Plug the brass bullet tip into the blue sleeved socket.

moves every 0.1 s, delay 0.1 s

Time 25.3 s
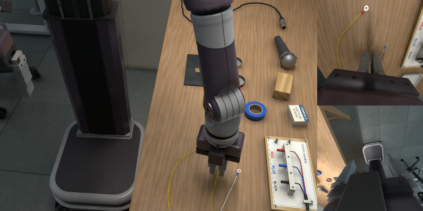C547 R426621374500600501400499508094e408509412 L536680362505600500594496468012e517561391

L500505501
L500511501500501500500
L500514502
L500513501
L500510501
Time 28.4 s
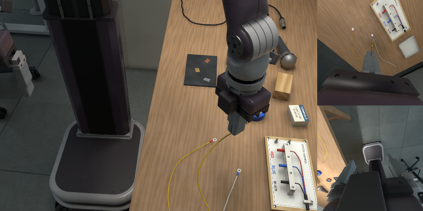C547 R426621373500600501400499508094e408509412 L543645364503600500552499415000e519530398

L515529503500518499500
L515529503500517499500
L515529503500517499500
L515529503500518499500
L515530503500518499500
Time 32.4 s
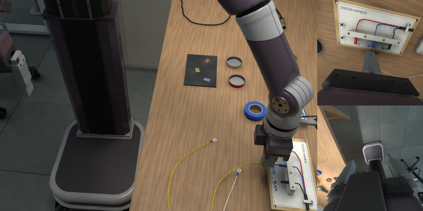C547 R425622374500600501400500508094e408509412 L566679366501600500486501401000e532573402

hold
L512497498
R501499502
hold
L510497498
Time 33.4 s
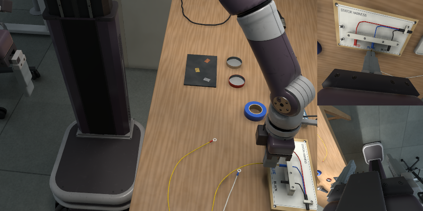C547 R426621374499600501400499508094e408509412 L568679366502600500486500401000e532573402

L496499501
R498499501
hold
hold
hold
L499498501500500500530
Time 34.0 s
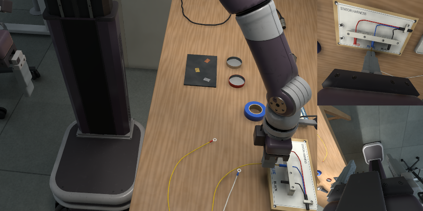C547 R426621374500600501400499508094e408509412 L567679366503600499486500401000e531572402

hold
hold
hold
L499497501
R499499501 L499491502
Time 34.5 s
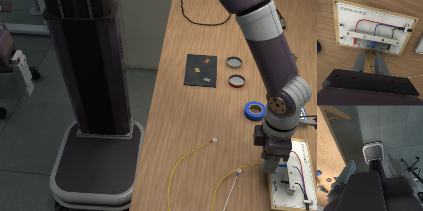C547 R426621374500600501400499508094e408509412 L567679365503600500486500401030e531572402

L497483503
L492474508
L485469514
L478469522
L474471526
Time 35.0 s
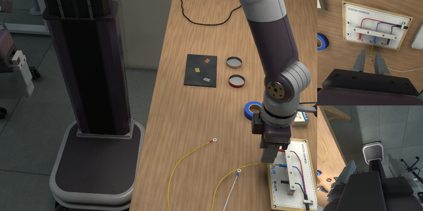C547 R426621373499600501400499508094e408509412 L564670368504600499486500401030e532557401

L477476523
L482483518
L490491510
L496496504
hold
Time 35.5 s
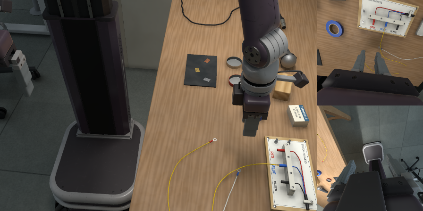C547 R426621374499600501400499508094e408509412 L554659378504600499486500401030e529540403

hold
hold
hold
hold
hold
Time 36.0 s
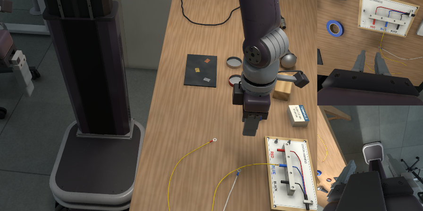C547 R426621374500600501400499508094e408509412 L554659378503600500486500401030e529540403

L499499501
hold
hold
hold
hold
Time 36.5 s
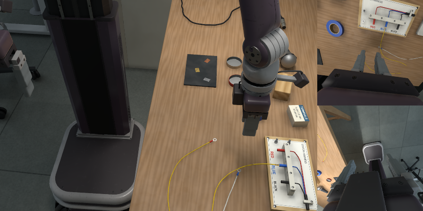C547 R426621374500600501400499508094e408509412 L554659378503600500486500401030e529540403

done
